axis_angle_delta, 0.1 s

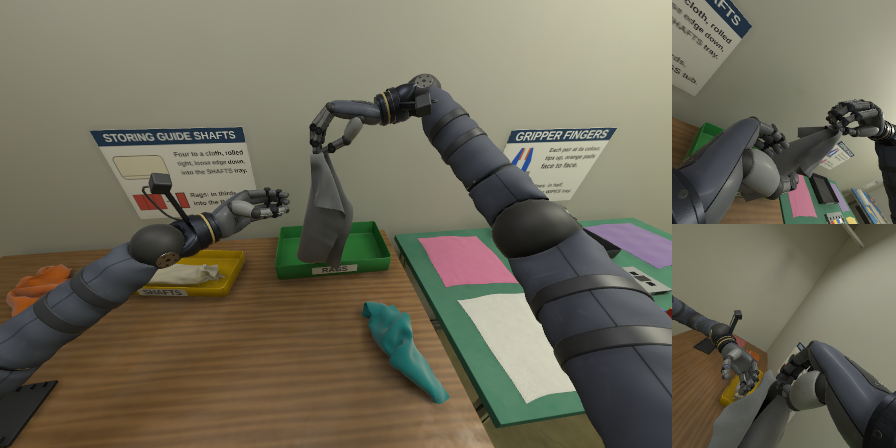R 616 29 1249, -6 57 -82, 0 82 58, 0, tips 15 45 121, 19 57 125, 4 56 125, -13 52 122, -28 54 110. L 559 114 1155, 18 -98 -6, -98 -18 0, 38, tips 15 -21 124, 21 -74 125, 4 -74 125, -13 -74 122, -28 -76 110. Base. Head 0 34. Camera 139 0 1386, 83 0 -56, 0 -100 0

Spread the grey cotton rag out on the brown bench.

right position: -0.1 0.0 0.0; rotation: -0.01 0.03 1.00 2.6; thumb: 0.3 2.2 -1.1; index: 0.0 -1.7 -0.7; middle: 0.1 -0.7 -0.4; ring: 0.0 -0.1 0.0; little: 0.0 -0.1 0.0
left position: 0.1 -1.6 0.2; rotation: -0.55 -0.07 -0.83 2.4; gripper: 3.7; thumb: 0.0 0.0 0.0; index: 0.0 0.1 0.0; middle: 0.0 0.0 0.0; ring: 0.0 0.0 0.0; little: 0.0 0.0 0.0
base: 0.0 0.0 0.0
head: 0.0 0.1
